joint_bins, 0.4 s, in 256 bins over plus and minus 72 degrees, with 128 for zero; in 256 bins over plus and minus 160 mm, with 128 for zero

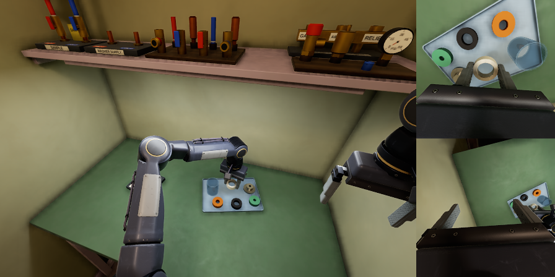R joints -37 4 -9 85 -17 100 27, 356 -165 416, 0 0 -100, 0 100 0, 110. L joints 19 61 49 76 -65 76 37, 569 146 84, 0 0 -100, 9 100 0, 48. Torso joints 513. Base. Camera 52 35 741, 73 33 -60, 41 -91 0

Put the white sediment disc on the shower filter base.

128 128 128 128 128 128 128 255 147 113 133 138 134 129 115 103 128 128 128 128
